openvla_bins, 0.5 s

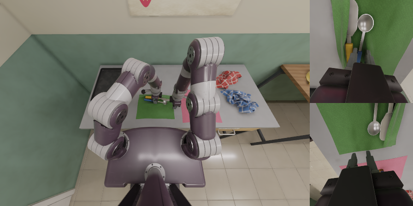R 147 19 789, 0 46 89, 1 -89 46, 30. L 6 -20 843, 0 46 89, -17 87 -46, 26. Base. Head 0 62. Camera 1565, 0 -47 -88

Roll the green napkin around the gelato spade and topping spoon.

128 128 128 128 128 128 81 128 132 134 128 128 128 71 128 128 128 128 128
